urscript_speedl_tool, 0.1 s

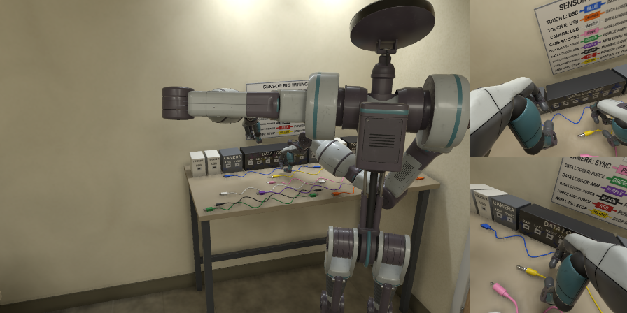R 240 781 1813, -25 96 -8, -29 1 96, 11, tips 24 36 133, 26 80 135, 9 55 93. L 90 600 1762, 23 97 10, 40 0 -92, 11, tips 24 -36 134, 26 -81 135, 8 -54 93. Base. Camera 817, -1 36 93, 100 2 0

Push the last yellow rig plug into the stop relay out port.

speedl(in_tool([0.028, 0.006, 0.034, 0.00, 0.00, 0.00]), a=5) # right
rq_move(231) # right
set_thumb([0.000, 0.000, 0.000]) # right
set_index([0.000, 0.000, 0.000]) # right
set_middle([0.000, 0.000, 0.000]) # right
speedl(in_tool([0.000, 0.000, 0.000, 0.00, 0.00, 0.00]), a=5) # left
rq_move(231) # left
set_thumb([0.000, 0.000, 0.000]) # left
set_index([0.000, 0.000, 0.000]) # left
set_middle([0.000, 0.000, 0.000]) # left
set_base([0.000, 0.000, 0.00])
